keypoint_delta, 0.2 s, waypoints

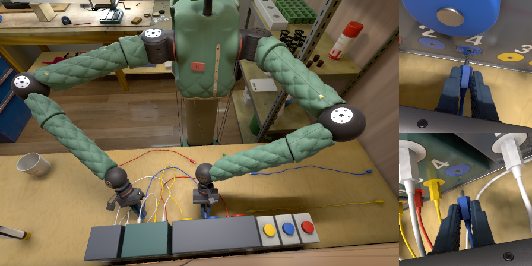R -247 885 166, 45 71 -54, -86 50 -5, 15. L 41 885 167, 1 79 -61, -100 0 -2, 15. Base. Camera 1909, 1 82 57, 100 -2 0

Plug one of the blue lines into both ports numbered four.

R503503488486508500512493501 L500500500515500500486500500 B500500500
